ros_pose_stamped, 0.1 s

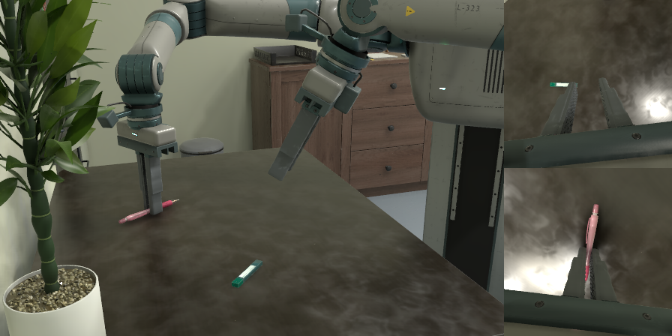R 547 -517 16, 0 0 -100, -23 -97 0, 7. L 583 -212 157, 8 -46 -89, -98 -19 0, 36. Camera 1248 127 408, -81 -48 -32, -50 86 -3
right_pose: {position: {x: 0.5473, y: -0.5173, z: 0.0165}, orientation: {x: -0.993, y: 0.118, z: 0.002, w: 0.001}}
right_gripper: {position: 0.0075}
left_pose: {position: {x: 0.5834, y: -0.2123, z: 0.1566}, orientation: {x: 0.748, y: -0.619, z: 0.183, w: 0.154}}
left_gripper: {position: 0.0360}

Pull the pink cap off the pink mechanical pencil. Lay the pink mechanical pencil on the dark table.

right_pose: {position: {x: 0.5385, y: -0.4984, z: 0.0420}, orientation: {x: -0.999, y: 0.053, z: 0.003, w: 0.001}}
right_gripper: {position: 0.0005}
left_pose: {position: {x: 0.5777, y: -0.2247, z: 0.1442}, orientation: {x: 0.692, y: -0.672, z: 0.188, w: 0.185}}
